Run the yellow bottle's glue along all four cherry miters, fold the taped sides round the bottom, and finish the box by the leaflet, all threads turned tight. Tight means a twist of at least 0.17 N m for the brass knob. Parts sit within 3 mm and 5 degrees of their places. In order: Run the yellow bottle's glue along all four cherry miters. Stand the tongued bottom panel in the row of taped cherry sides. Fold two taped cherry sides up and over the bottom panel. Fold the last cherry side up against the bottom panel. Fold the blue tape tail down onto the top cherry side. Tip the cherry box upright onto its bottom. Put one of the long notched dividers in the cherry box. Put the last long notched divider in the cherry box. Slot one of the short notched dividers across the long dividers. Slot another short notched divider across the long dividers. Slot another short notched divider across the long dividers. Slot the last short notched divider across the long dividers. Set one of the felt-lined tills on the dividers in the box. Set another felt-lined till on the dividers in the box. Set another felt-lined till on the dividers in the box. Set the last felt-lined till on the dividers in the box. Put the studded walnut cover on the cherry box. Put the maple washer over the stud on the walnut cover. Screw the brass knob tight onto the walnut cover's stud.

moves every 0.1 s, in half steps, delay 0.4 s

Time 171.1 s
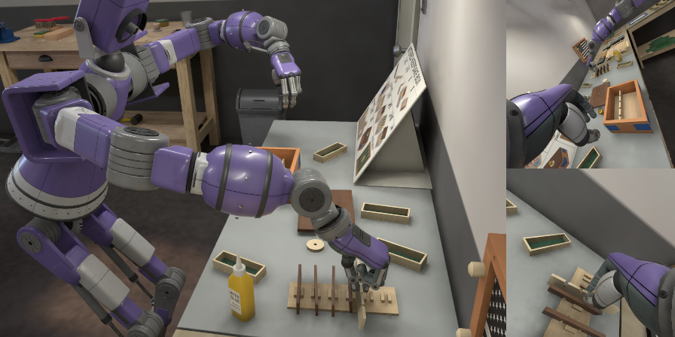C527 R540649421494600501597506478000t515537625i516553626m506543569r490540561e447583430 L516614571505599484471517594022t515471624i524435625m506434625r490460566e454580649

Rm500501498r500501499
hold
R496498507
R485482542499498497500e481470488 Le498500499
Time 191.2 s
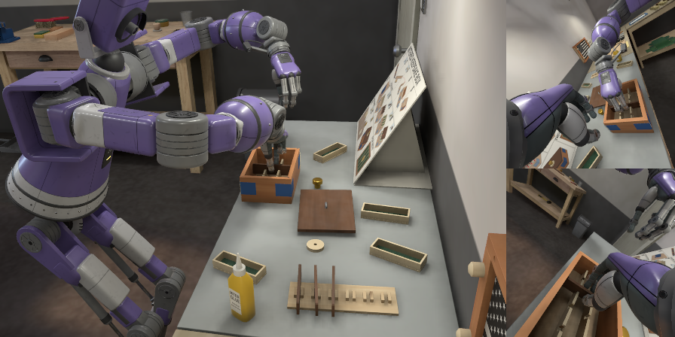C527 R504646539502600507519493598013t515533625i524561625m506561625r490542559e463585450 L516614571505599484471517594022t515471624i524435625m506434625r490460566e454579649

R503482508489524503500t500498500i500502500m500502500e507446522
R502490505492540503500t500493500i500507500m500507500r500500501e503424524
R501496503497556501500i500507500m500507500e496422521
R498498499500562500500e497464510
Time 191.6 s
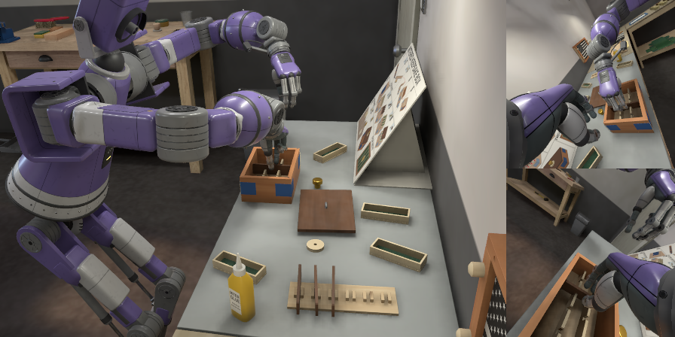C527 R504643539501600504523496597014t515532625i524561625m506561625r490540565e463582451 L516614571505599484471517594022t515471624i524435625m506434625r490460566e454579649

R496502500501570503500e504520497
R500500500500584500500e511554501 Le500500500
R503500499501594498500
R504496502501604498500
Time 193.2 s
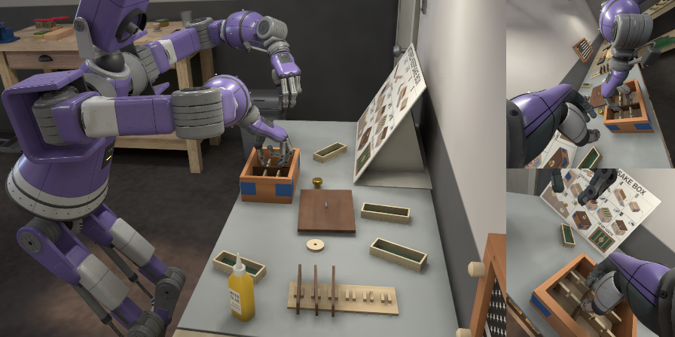C527 R504644540498600500600502502028t515526625i524568625m506567625r490540566e469579466 L516614571505599484471517594022t515471624i524435625m506434625r490460566e454579649

Rm501502501
hold
Rt500500499
R498498499i500501501m500502501
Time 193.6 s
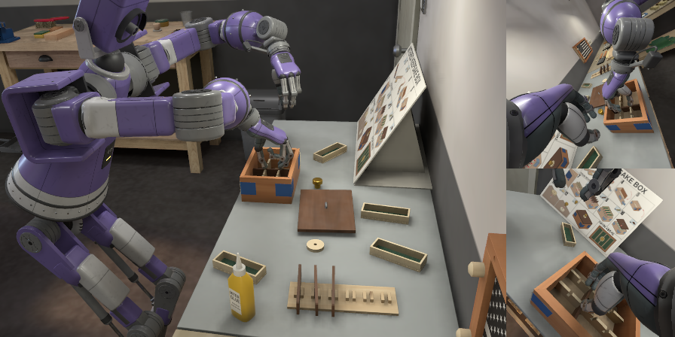C527 R505646540498600500600502502027t515525625i524568625m506567625r490540566e469580466 L516614571505599484471517594022t515471624i524435625m506434625r490460566e454579649

R499464497e496470498
R502430487t500503500i500498500m500498500
R509426457498502499500i500494500m500494500
R515448422498504499500i500494500
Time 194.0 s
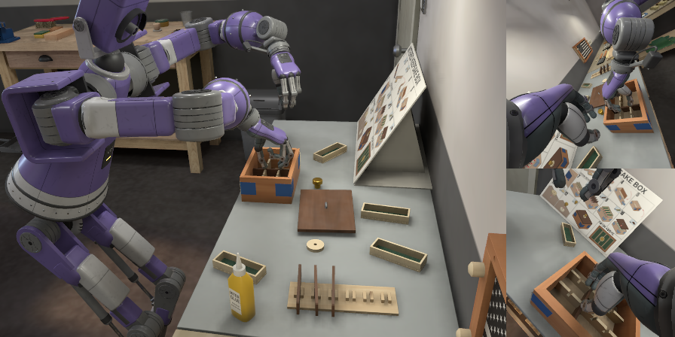C527 R505646540498600500600502502028t515525624i524568625m507568625r490540566e469580466 L516614571505599484471517594022t515471624i524435625m506434625r490460566e454579649

R519466402501504498500t500503501i500495500m500494500e457480417
R520476396501504498500t500503501
R519482393499504497500t500504500
R519486393499504497500t500504499i500498499m500498499
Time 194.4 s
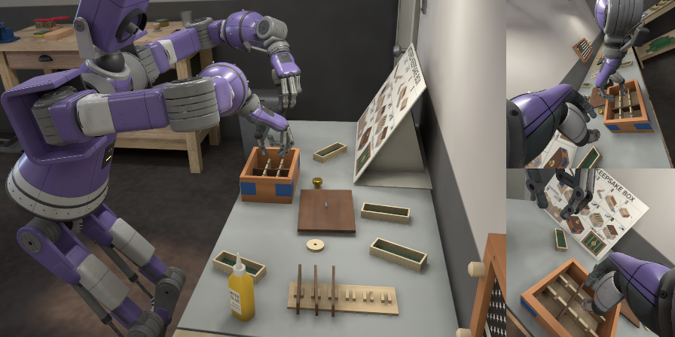C527 R506634534498600499600502501023t515528624i524565626m507565626r490540566e467573462 L516614571505598483471517594022t515471624i524435625m506434625r490460566e454579649

R520492391499506497500t500502500i500499500m499500500e443502428
R520496391e443502437
R521498394501504498500m500501500e443506444
R520500391501506498500e443510448
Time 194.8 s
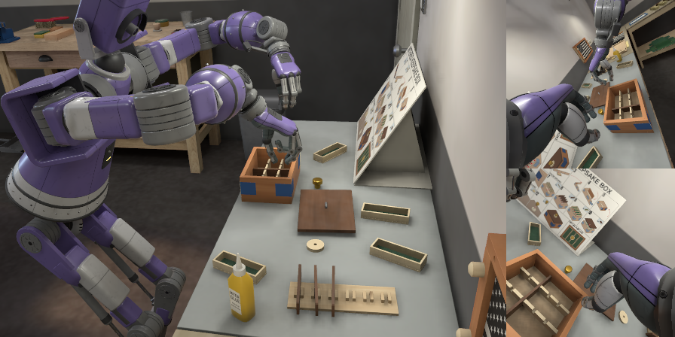C527 R510629512500600500600500498015t515531625i524561626m507561625r490540566e458571445 L516614571505598483471517594022t515471624i524435625m506434625r490460566e454580649

R520498391499506497500
R519500393499504497500
R521502389499504497500
R520502391499506497500
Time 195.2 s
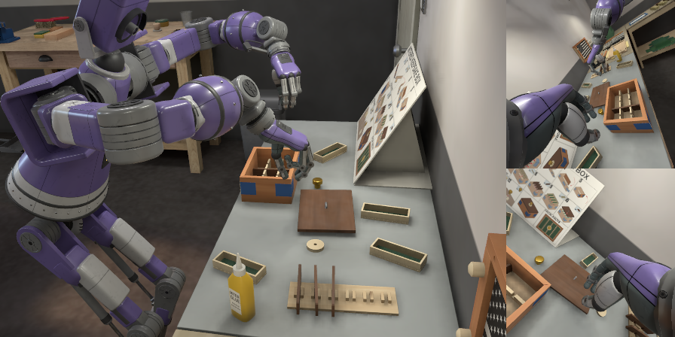C527 R515628489501600500600499495014t515532625i524561626m506561625r490540566e446572430 L516614571505599484471517594022t515471624i524435625m506434625r490460566e454579649

R520506391e464510477
R520512396499504497500e471504483
R521518394499506497500
R519526393499506497500
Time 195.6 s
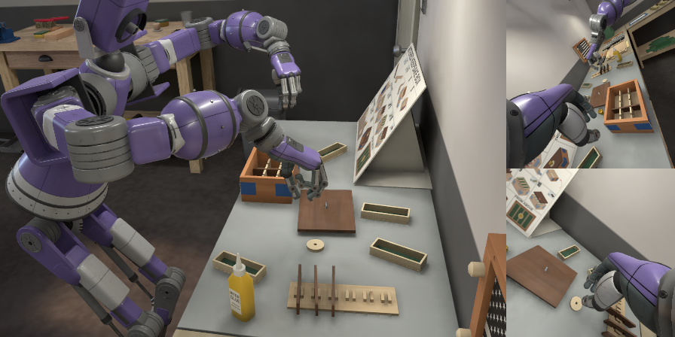C527 R519628466503600500600497491014t515532625i524561626m507561625r490540566e435575422 L516614571505598483471517594022t515471624i524435625m506434625r490460566e454579649

R519532397499504497500
R519536402499504497500
R514544424499504497500
R508548450
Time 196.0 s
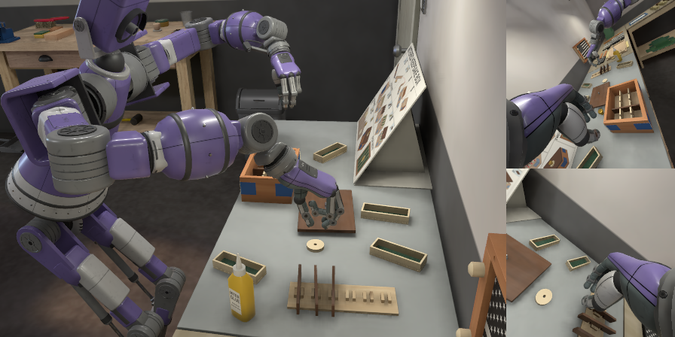C527 R524631444504600500599496488014t515532625i524561626m507561625r490540566e429577418 L516614571505598483471517594022t515471624i524435625m506434625r490460566e454579649

R503532477
R502514492
hold
hold
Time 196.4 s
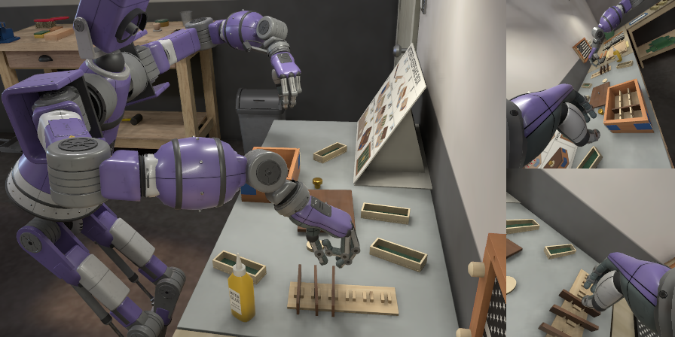C527 R527639425505600500599495485014t515532625i524561626m507561625r490540566e427582417 L516614571505599484471517594022t515471624i524435625m506434625r490460566e454579649

hold
R499502502
R499514502
R499528502502502501500e504504502
R499530502e504506502
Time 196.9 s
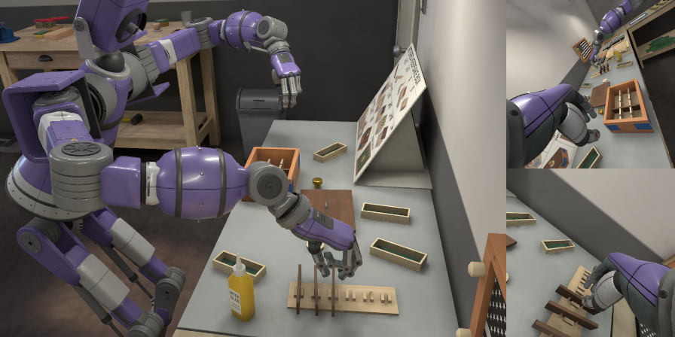C527 R528642423506600499599494485014t515532625i524561626m507561625r490540566e428584417 L516614571505599484471517594022t515471624i524435625m506434625r490460566e454579649

R500522500e504502502
R500520500e504506502
R500518500
R500514500
